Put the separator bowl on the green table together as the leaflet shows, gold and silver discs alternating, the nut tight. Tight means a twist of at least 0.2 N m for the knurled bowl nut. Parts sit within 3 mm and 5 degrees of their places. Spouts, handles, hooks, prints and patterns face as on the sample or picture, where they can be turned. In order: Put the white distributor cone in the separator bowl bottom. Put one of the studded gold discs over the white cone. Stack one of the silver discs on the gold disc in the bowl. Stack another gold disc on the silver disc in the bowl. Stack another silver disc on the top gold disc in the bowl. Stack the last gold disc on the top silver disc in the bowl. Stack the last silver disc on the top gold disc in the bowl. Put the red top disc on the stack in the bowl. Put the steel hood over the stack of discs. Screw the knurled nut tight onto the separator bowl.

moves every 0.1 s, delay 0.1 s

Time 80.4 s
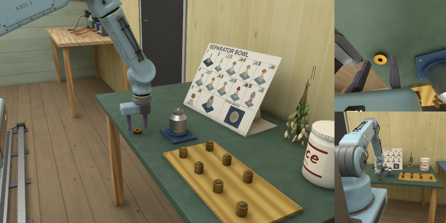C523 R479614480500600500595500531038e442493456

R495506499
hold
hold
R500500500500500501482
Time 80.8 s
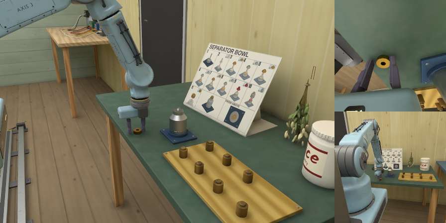C523 R477615480500600500595500531038e442493457

hold
R500500500500500500500
R500500500
hold
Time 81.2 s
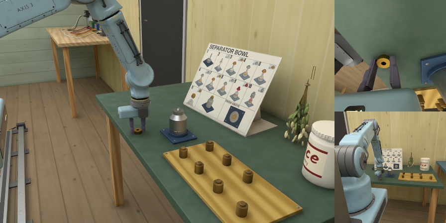C523 R477615480500600500595500531028e442494457

hold
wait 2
R501493500
R501485500500498500500
R502476499500490500500
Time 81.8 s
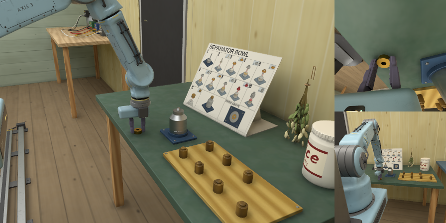C523 R478613480500600500595500531028e442491456

R503471499500480500500
R503473499500473500500
R503477499500469500500
R503479499499467500500
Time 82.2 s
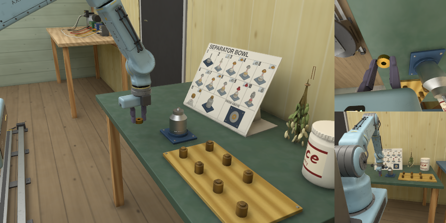C523 R479602480500600501580500560028e441483450

R503478500500466500500e503488482
R504479500500467500500e504490481
R506480498500468500500e503491482
R505480499500467500500e502491483
